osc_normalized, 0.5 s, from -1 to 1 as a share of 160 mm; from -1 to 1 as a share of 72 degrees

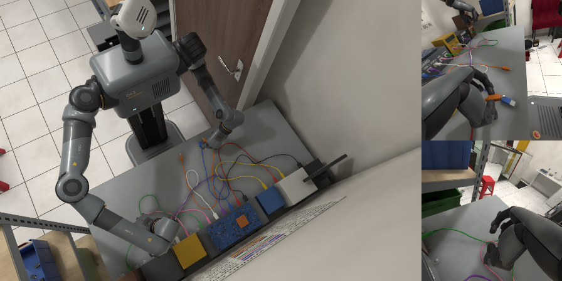R 530 -281 125, 15 -20 -97, -91 -41 -6, 10, tips 17 28 107, 26 65 109, 6 44 75, -13 40 66. L 306 170 49, -29 -16 -94, -53 85 2, 0, tips 16 -35 107, 25 -57 109, 6 -45 63, -14 -42 57. Base. Camera 674 -149 1342, -26 25 -93, 53 84 7

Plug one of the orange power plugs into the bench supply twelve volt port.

[0.000, 0.000, 0.000, 0.000, 0.000, 0.000, 0.79, 0.000, 0.000, 0.000, 0.000, 0.000, 0.000, 0.000, 0.000, 0.000, 0.000, 0.000, 0.000, 0.336, 0.559, 0.107, -0.008, -0.001, 0.460, 1.00, 0.010, -0.040, -0.036, 0.000, 0.038, -0.042, 0.000, 0.000, 0.000, 0.000, 0.000, 0.000, 0.000, 0.000, 0.000]
